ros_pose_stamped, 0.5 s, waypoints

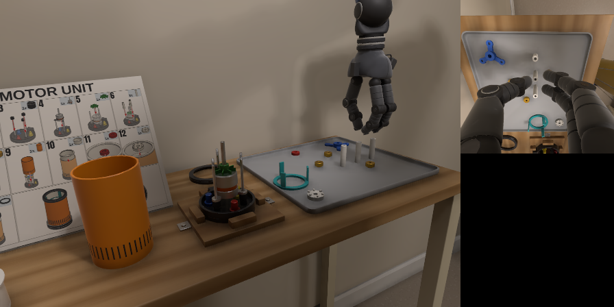R 451 -455 108, -1 1 -100, -91 41 1, 19, tips 0 -21 177, 15 20 178, -15 20 178. Base. Camera 163 308 307, 68 -66 -32, -71 -70 -7
pose: {position: {x: 0.4511, y: -0.4548, z: 0.1075}, orientation: {x: 0.542, y: -0.841, z: -0.006, w: 0.002}}
gripper: {position: 0.0189}
thumb: {thumb_x: 0.0000, thumb_y: -0.0214, thumb_z: 0.1766}
index: {index_x: 0.0152, index_y: 0.0201, index_z: 0.1780}
middle: {middle_x: -0.0152, middle_y: 0.0199, middle_z: 0.1778}
base: {forward: 0.0000, left: 0.0000, turn_left: 0.000}

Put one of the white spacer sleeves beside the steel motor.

pose: {position: {x: 0.4441, y: -0.4844, z: 0.0998}, orientation: {x: 0.571, y: -0.821, z: -0.001, w: 0.005}}
thumb: {thumb_x: 0.0000, thumb_y: -0.0214, thumb_z: 0.1769}
index: {index_x: 0.0152, index_y: 0.0204, index_z: 0.1781}
middle: {middle_x: -0.0152, middle_y: 0.0203, middle_z: 0.1780}
